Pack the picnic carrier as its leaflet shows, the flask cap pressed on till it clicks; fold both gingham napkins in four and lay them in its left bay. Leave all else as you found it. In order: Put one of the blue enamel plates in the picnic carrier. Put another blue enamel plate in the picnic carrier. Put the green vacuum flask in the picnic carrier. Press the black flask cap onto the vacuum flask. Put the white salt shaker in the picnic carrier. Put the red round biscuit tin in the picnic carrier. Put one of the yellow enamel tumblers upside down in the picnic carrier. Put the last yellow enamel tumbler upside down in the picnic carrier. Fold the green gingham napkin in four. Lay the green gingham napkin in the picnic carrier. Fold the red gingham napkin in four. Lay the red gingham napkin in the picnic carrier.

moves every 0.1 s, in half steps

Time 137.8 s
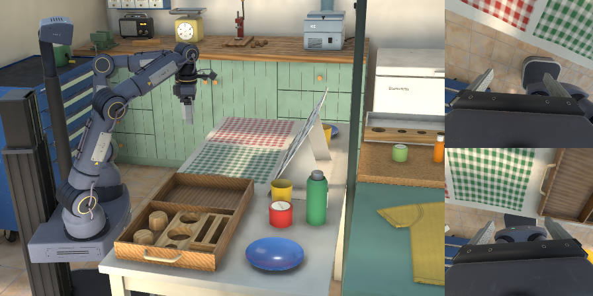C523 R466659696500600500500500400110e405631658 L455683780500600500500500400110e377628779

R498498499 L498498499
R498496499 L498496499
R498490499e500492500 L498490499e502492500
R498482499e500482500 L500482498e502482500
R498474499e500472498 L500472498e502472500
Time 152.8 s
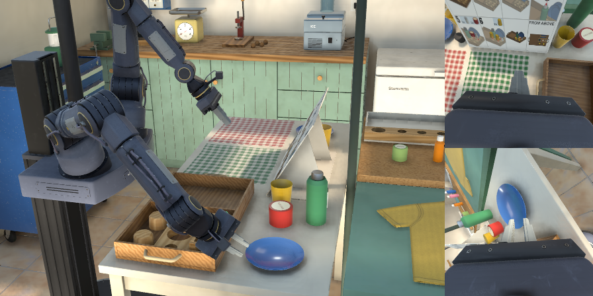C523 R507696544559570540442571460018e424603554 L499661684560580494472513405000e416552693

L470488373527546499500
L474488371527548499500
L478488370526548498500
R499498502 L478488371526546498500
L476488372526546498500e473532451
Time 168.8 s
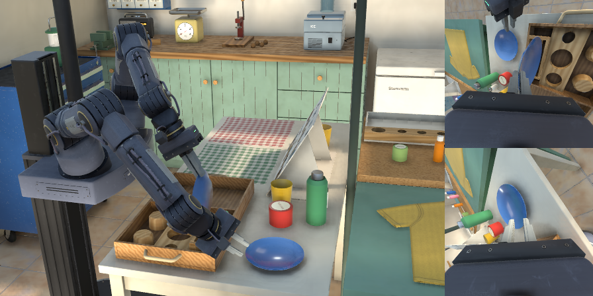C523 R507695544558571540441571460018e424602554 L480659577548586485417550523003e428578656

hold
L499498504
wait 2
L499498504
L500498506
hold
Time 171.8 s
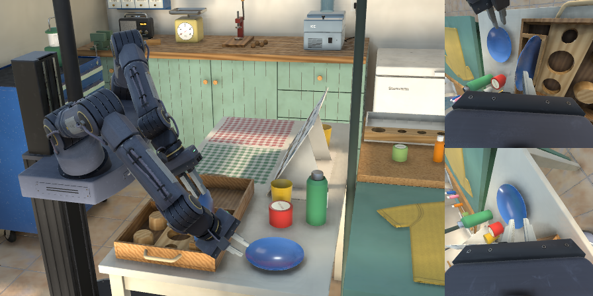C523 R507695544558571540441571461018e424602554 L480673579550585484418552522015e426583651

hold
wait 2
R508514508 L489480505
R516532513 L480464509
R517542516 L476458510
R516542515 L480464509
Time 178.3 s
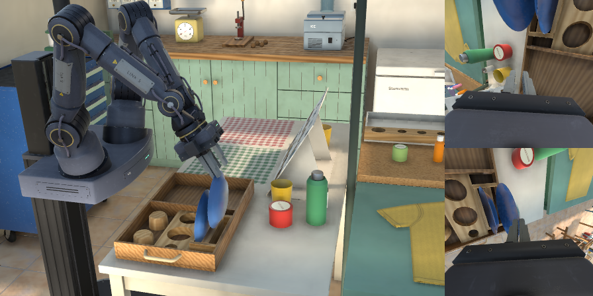C523 R491658575548587486583450477002e403557590 L494670617550585484418552522015e430565672

hold
hold
R495510503496498499500
R493522504491496498500
R493528506
R495526505498498500500
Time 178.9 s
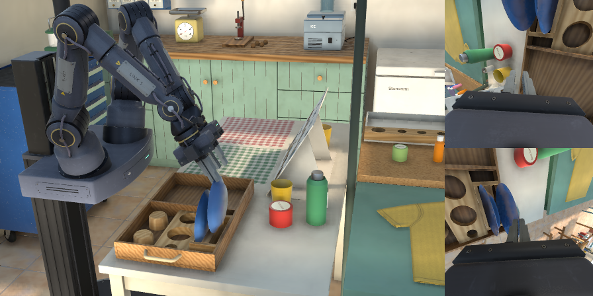C523 R491663576549586484583448480002e406557592 L494670617550585484418552522015e430565672

R495526503498498500500
R493526504
R495526505
R497526503
R497524503
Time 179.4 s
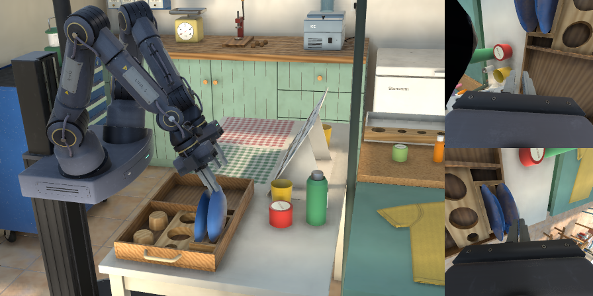C523 R490670576549585483584448482002e413559595 L494670617550585484418552522015e430565672

R497520503
R497512505
hold
hold
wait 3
R497500503
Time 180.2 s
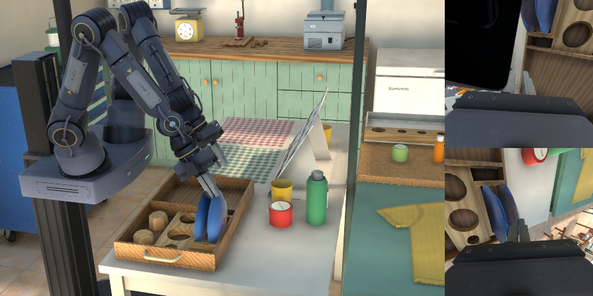C523 R490673576549585483583448481002e416560596 L494670617550585484418552522015e430565672

hold
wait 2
R497498503500500500514
R497498503500500500512
hold
hold
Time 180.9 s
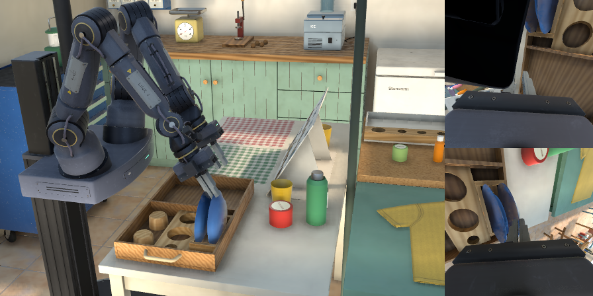C523 R490673576550585483583448481002e416560597 L494670617550585484418552522015e430565672

hold
hold
hold
hold
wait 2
R487478507 L503498520
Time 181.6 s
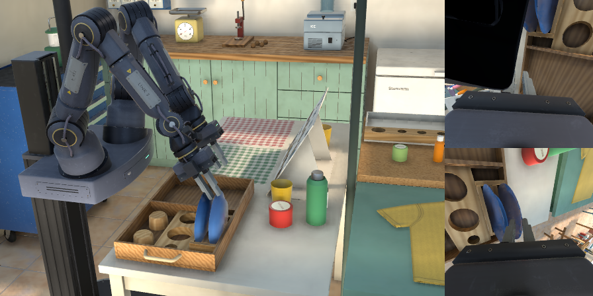C523 R489673576549585483583448481014e416560596 L494670617550585484418552522015e430565672

R484458512502504500500 L510498541
R514448523514518499500 L517496568
R556456533526534498500 L523498583
R587468536532544498500 L526500588
R604478538536548497500 L523500585
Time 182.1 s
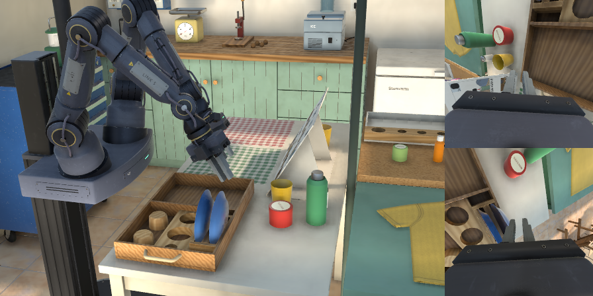C523 R501663583546588488574454452014e413559594 L500670636550585484418552522015e432561680

R606490537536548497500 L517498566
R597502533532542496500 L511498545
R570518526520528497500 L503498522
R540526513510514500500 L500498508
R516518506504506499500
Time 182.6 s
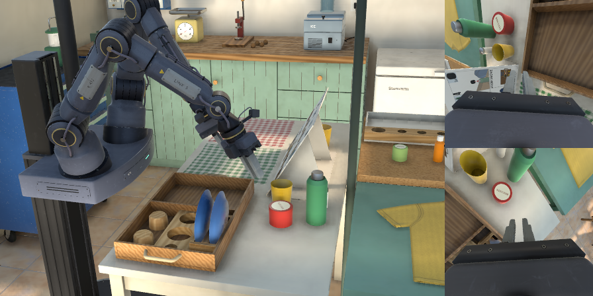C523 R520666589544589493557466425014e429568597 L502669644550585484418552522015e434559685

hold
R499498502
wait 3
R498498500
L498500500
hold
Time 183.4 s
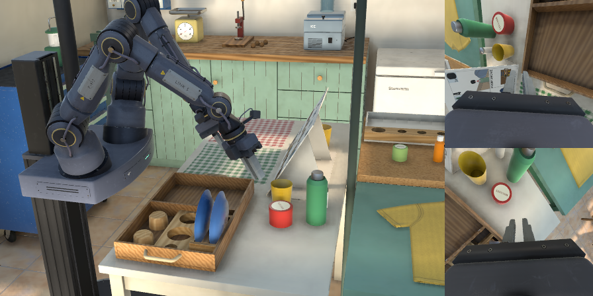C523 R520667589545589493557466425014e430568597 L502670644550585484418552522015e434559685

R498498500
hold
hold
B503503500
B512510500
B522517500
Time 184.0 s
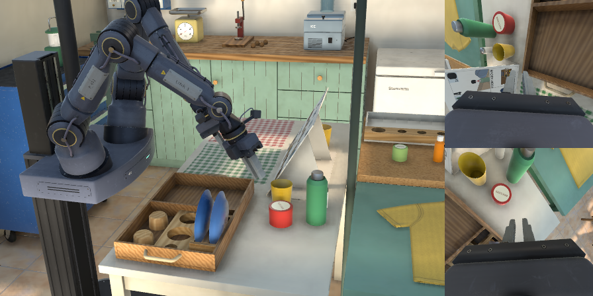C523 R522666589545589493556466425014e432568598 L503669644550585484418553522015e436559686

B525520500
B518515500
hold
hold
hold
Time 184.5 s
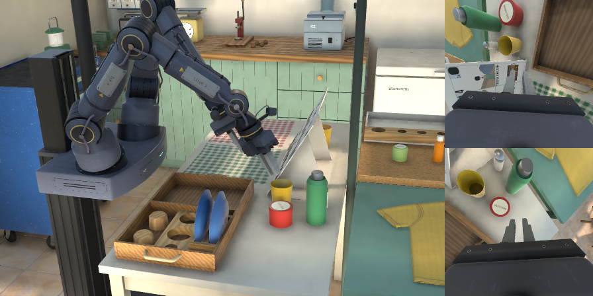C523 R531666594545589493556466425014e441568602 L513670649550585484418552522015e444559689

hold
hold
hold
hold
hold
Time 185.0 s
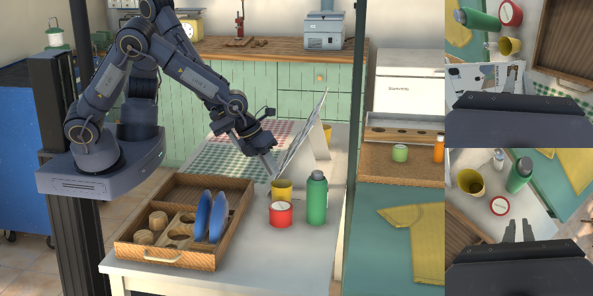C523 R531667593545589493557466425014e441568601 L513670648550585484418552522015e445559689

hold
hold
R516496508506508500540
R536492514513518501540
R561488522519530501540
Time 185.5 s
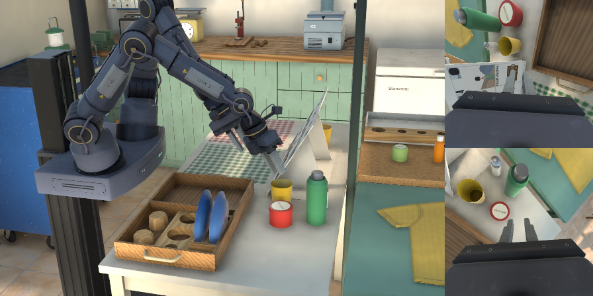C523 R536666595544590495550471418030e443570602 L513670648550585484418552522015e445559689

R579484528525538500540
R593482532529544501540
R592484530529544501528
R590496529527542501500
R579510526523536502500
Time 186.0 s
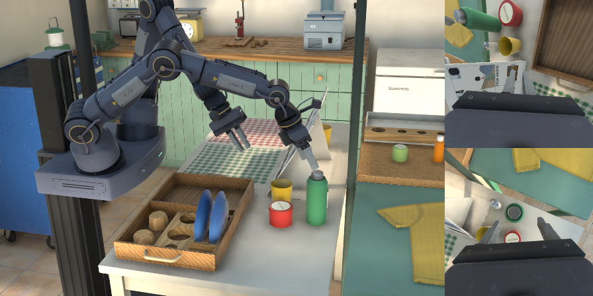C523 R560664603540591501515495401080e459585608 L513670648550585484418552522015e444559689

R556520519515524500500
R534522512508512498500
R514514505
hold
hold
hold
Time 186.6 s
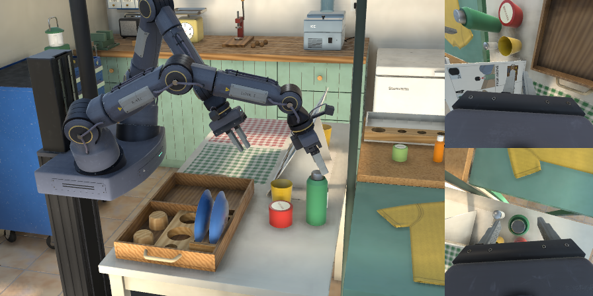C523 R566668605541591503507500400080e466595610 L513670648550585484418552522015e444559689

R495516503
R491534506
R491552504
R494558501
R496562501
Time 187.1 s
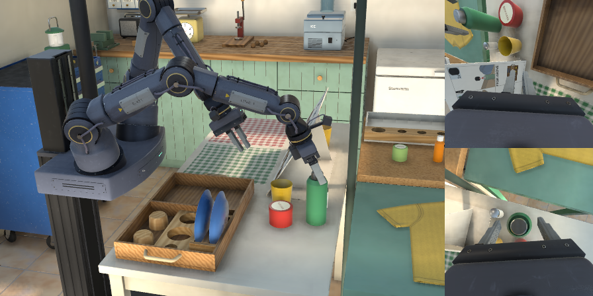C523 R565677606541591503507500400080e467598610 L513670648550585484418552522015e444559689

R498560500
R498548500
R499534502
R497518503
hold
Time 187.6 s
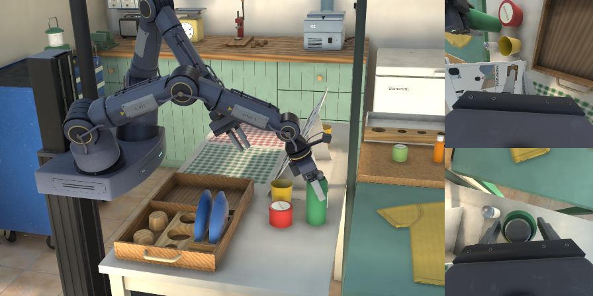C523 R565689606541591503507500400080e470603610 L513670648550585484418552522015e444559689

hold
hold
R498498500500500500460
R498498500500500500460
R498498500500500500460
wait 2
R498498500500500500460
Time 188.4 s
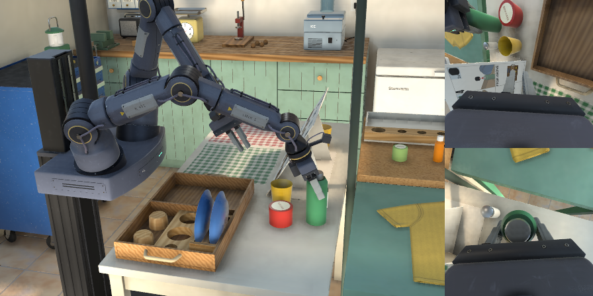C523 R565689606541591503507500400061e470603610 L513670648550585484418552522015e444559689

R498498500500500500490
R498498500500500500490
R498498500500500500490
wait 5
R496476501 L503504522496494501540
R492450502500502500500 L510508547492486502540
R482416502500510502500 L516514579487476505540
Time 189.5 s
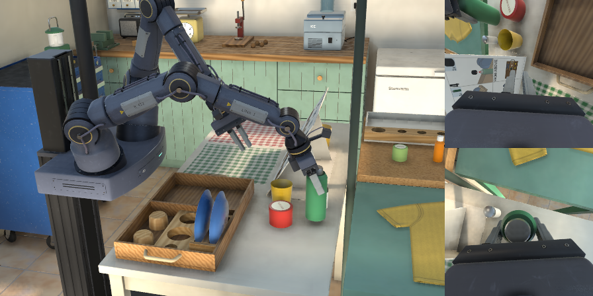C523 R564683605540592503506500400061e469600610 L514671655550585485416552514015e445559690

R464402503501518504500 L520520598483470506540
R433412504501530504500 L525526615482464509540
R403440508501542504500 L526526621480462509530
R383470509500552502500 L529524623479462507500
R373482511500556502500 L530526627479462507500
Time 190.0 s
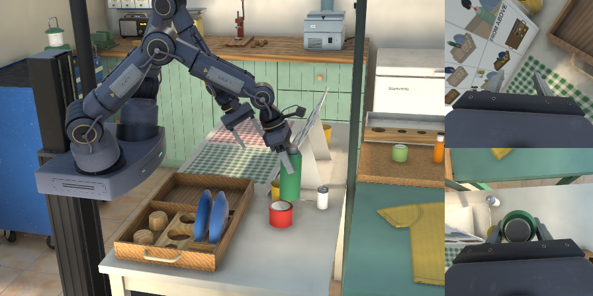C523 R543668607537593490471501404061e455577618 L521678685549586485414545477064e454559700

R371492512501556504500 L532526620479462507500
R373492511499554504500 L536526619480462509500
R383494511499550502500 L537524608481466507500
R389494511499548502500e449470568 L538522602483468506500
R391494509501548504500e450476564 L540522595485468506500
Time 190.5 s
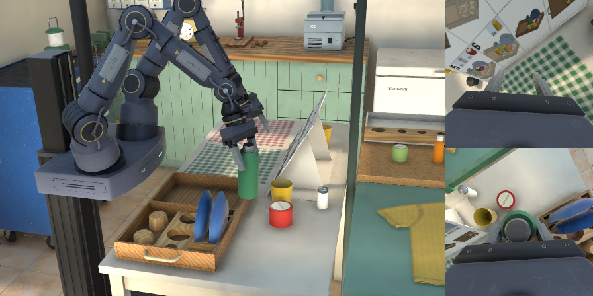C523 R512667609526593475431500427061e438563635 L531685714548587485424532444064e467563728

R397494509500544502500e452480555 L543520590485468506500
R397494509499544502500 L545518588485468506500
R389494509499548502500 L551520596483466506500
R381492503499552502500 L555524604481464507500
R389490470496556499500 L560526609479462507500e505572604
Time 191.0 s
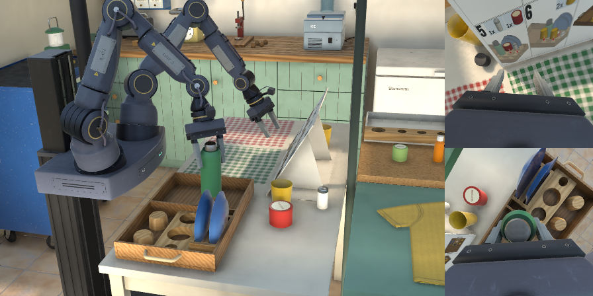C523 R483665610512593466407498463061e423558648 L545691740546588487444517419064e471576759

R410492438493554498500 L563524604481462507500e508572581
R434524440493544498500 L576528588483466506500e519578561
R449554461493530498500 L587532577485468506500
R465558482495516497500 L596534552487474505500
R476540494498508499500 L592530529490482502500
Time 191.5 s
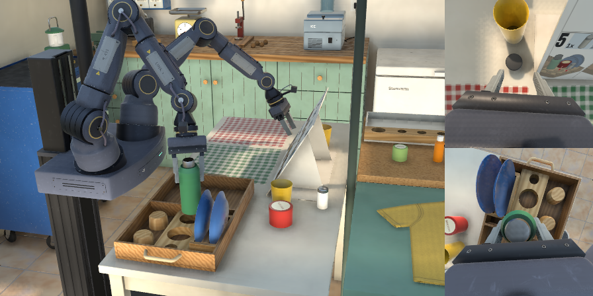C523 R470675600504591460400500492061e426561654 L567699760545588486468501405064e477597773

R485520498 L574522508496488501500
R493504498 L548512500498494500500
L524502496
hold
L499498496501500498500
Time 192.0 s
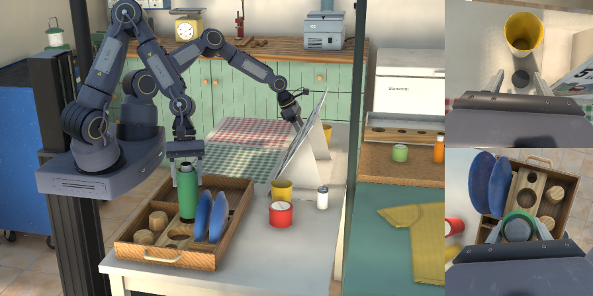C523 R468677600503591459400500493061e428562655 L576702760545588486472499404064e484607771

hold
hold
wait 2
R498498499 L498496499
L498494499
hold
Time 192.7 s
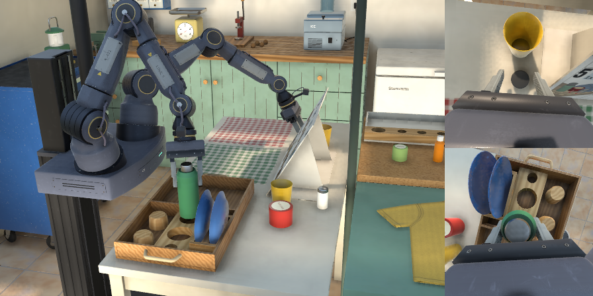C523 R469677599503591459400500493061e428563655 L576702760545588487472500404064e484607771

hold
hold
R497508497 L498498499
R495520497
R495528497502500501500
R498528499
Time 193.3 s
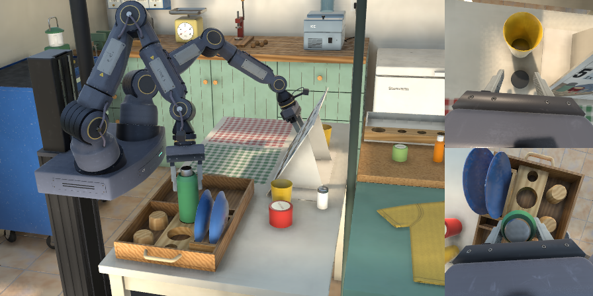C523 R468681599503591460400500493061e432564654 L576702760545588487472500404064e484607771

R498530499500500500500
R498528500
R496516499
hold
R498500499
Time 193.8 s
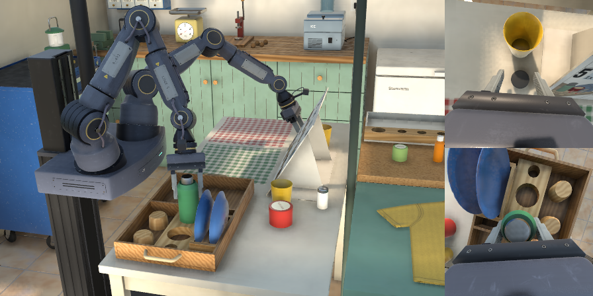C523 R468687599503591460400500493061e437568655 L576702760545588487472500404064e484607771

hold
R498502499500500500514
R498502499502500500511
hold
hold
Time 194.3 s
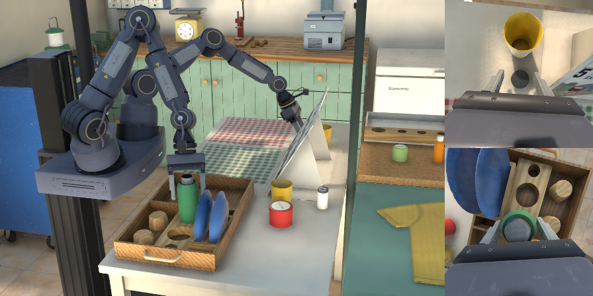C523 R468687599503592460400500493075e437568654 L576702760545588487472500404064e484607771

hold
hold
hold
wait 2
R498482499 L493518496
R498464499 L488538493500498500500
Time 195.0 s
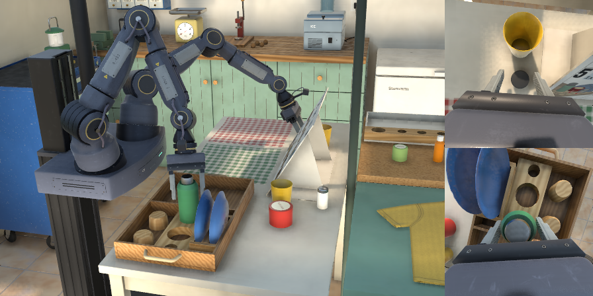C523 R468686599503592460400500493072e436567654 L576703760545588487472500404064e484607771

R498446499 L488546495
R498436499 L495538497
R498432499 L498520499
R498434499 L498506499
R498448499
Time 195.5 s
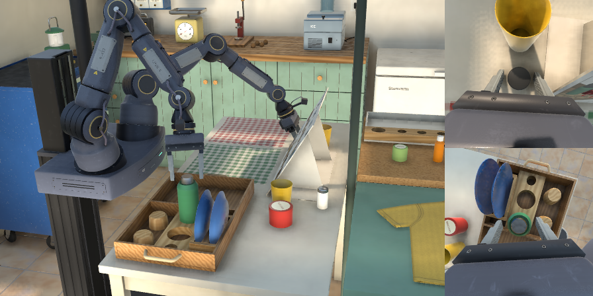C523 R468670599503592461400500493072e422559653 L575712759545588487473500404064e486612770

R498466499
R498482499
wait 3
L498496499500500500460
L498496499500500500460
L498496499500500500460
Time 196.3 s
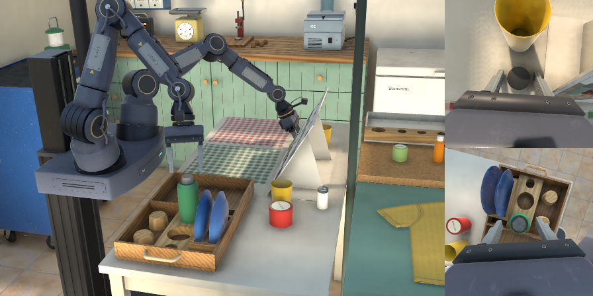C523 R468665599503592460400500493072e418557653 L575712759545588487473500404064e486612770

hold
hold
L498498500500500500460
L498498500500500500490
L498498499500500500490
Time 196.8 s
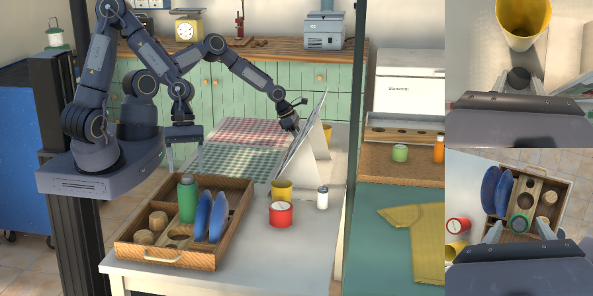C523 R468665599503592460400500493072e418557653 L575712759545588487473500404045e486612770

L498498499500500500490
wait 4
R510496489505486505500 L493476498
R522492480511472510500 L483452498502502500500
R528488470516462513500 L450442498502504500500
R533486467520456514500 L412446495500506500500
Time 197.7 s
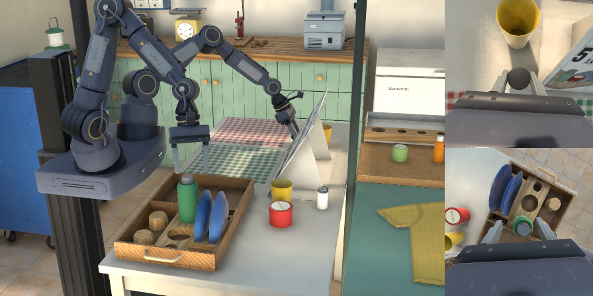C523 R473663595503595468404494472072e420555642 L568703759545589487471500404045e482604771

R535486467522452513500 L392454480500510500500
R537484466519450512500 L390458455500512502500
R537484466519450512500 L402466423501514504500
R537484466521450509500 L416468404500516502500
R535486467520450507500 L424470393500518502500
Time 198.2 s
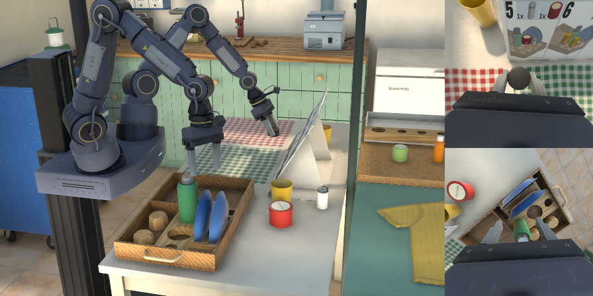C523 R484660587502599488427494432072e423555619 L543694742542589483460501408045e470583768

R532486469520452507500 L426470393500518502500
R528486472518460506500 L425470391500518502500
R520490481513470503500 L426472395500518502500
R510494489506482500500 L426472393500518502500
L426470395500518502500
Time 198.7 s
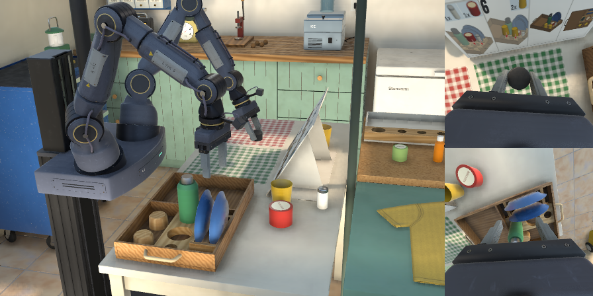C523 R489657582500600500449500414072e427558609 L525686714538590477446501416045e467569751

R498498500500500500500 L426470395499516502500
L425470391499518502500
L430472392500518502500
R498500499 L432470391500518502500
L432470387500518500500
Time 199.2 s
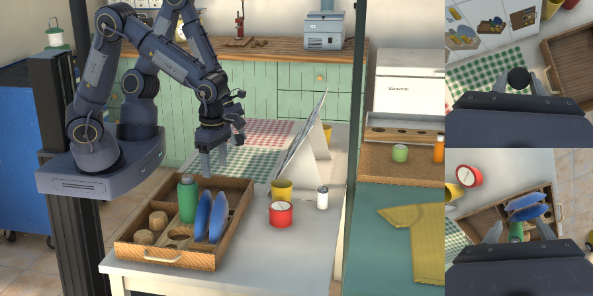C523 R490657581500600500449500414072e428558609 L507679686532590471434500425045e459559731

L439470388500516500500
L443470387498516500500
L444468384498518500500
L446468384498518499500e478494452
L446470384498518499500
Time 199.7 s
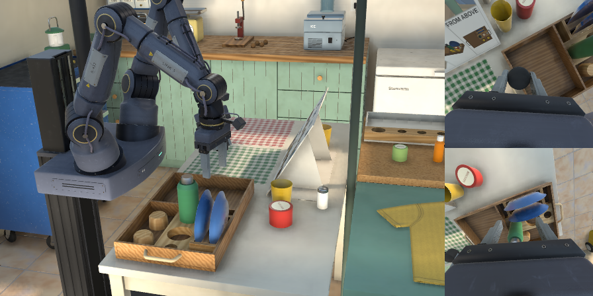C523 R489657581500600500449500414072e428558609 L493671655528590466423500436045e451555714

L448470385498518499500
L448470385498518499500
L448468383498518499500
L447468386498518499500
L447468386498516499500
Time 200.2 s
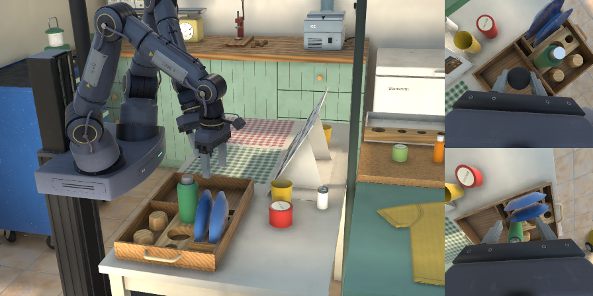C523 R489657581500600500449500414072e428558609 L480663624523589461414500449045e447556701

L449472387498516499500
L451484395498516499500
L454500408498514500500
L463516435498508500500
L474522461
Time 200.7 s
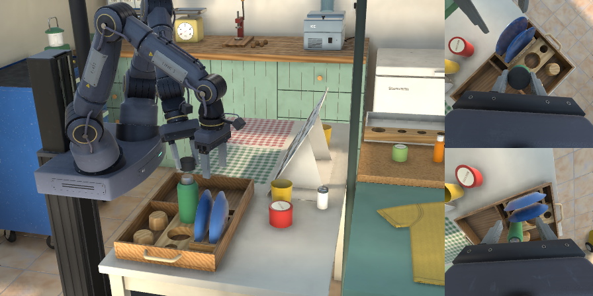C523 R489657581500600500449500414072e428558609 L469663600519589458409500459045e445561686

L488516486498502499500
hold
hold
L499498502
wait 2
R499498504 L499498504
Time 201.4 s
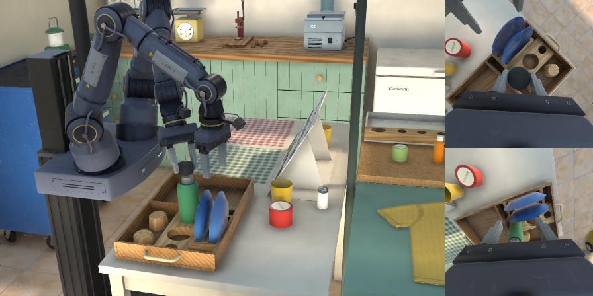C523 R489657581500600500449500414072e428558609 L468664599519588457409500459045e444562683

R500498506
hold
hold
hold
L499510504
L499522504498500499500
